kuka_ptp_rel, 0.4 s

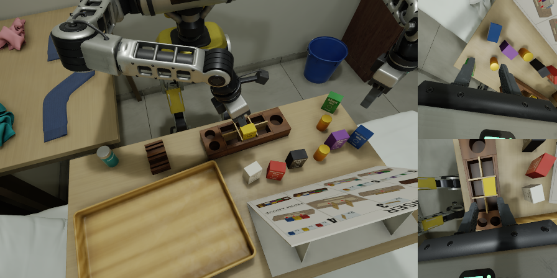R joints 102 12 -100 87 -70 68 -30, 430 60 929, -5 28 -96, 98 19 0, 37. L joints 108 63 -104 80 -83 94 -135, 476 419 956, 0 0 -100, 48 -88 0, 48. Torso joints 350. Base. Camera 805 -78 1471, -51 7 -86, 21 98 -5

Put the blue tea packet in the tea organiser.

R: PTP_REL {A1 2.57, A2 16.08, A3 2.98, A4 8.46, A5 5.29, A6 6.24, A7 -14.16}
L: PTP_REL {A1 -8.26, A2 -6.24, A3 -0.77, A4 -12.52, A5 0.04, A6 -7.58, A7 -6.42}
